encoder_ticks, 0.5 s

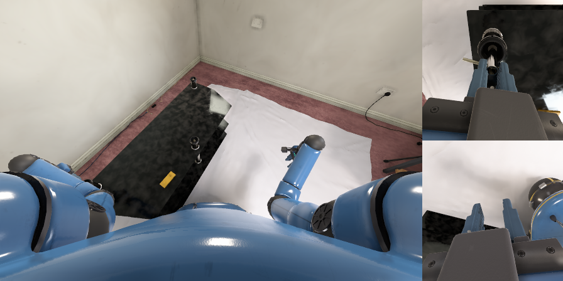R joints 36 9 100 0 -109 54, 411 -450 563, 0 0 -100, -100 0 0, 32. L joints 65 29 78 0 -106 -16, 298 690 602, 0 0 -100, 76 -65 0, 19. Torso joints 407. Base. Head 0 58. Camera 99 0 1318, 52 0 -85, 0 -100 0
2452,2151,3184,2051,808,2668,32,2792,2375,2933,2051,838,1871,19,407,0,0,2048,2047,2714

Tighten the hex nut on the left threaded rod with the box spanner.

2452,2151,3184,2051,808,2668,32,2792,2374,2924,2051,848,1870,9,407,0,0,2048,2048,2714
